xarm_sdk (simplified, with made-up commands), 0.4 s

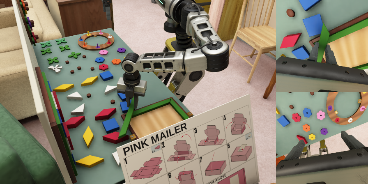R 360 -180 251, 0 0 -100, 0 -100 0, 110. L 357 386 71, 0 1 -100, -88 47 0, 21. Base. Camera 516 1053 731, -20 -73 -65, -96 26 0
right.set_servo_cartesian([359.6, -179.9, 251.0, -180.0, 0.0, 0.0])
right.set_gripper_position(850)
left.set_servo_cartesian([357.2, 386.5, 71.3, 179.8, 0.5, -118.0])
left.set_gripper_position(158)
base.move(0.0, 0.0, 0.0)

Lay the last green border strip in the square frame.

right.set_servo_cartesian([359.5, -179.8, 251.0, -180.0, 0.0, 0.0])
left.set_servo_cartesian([366.5, 438.7, 68.9, 180.3, 0.7, -86.4])
left.set_gripper_position(0)
